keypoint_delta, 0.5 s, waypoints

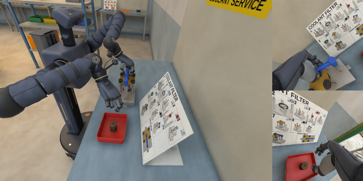R -78 454 448, 0 100 0, 73 0 -69, 38, tips 15 20 124, 24 73 126, 6 73 125, -10 40 66, -21 39 59. L -29 450 725, 0 100 0, -100 0 3, 12, tips 15 -31 124, 24 -58 126, 7 -58 125, -10 -43 56, -22 -42 51. Base. Camera 1497, 4 62 78, 100 -6 0

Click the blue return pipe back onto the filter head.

R500500500497500503503500497t500500500m500500500r500501499l500500500 L499503502511501499488501499t503472489i498514495m498514493r500501500l501500500 B500500500
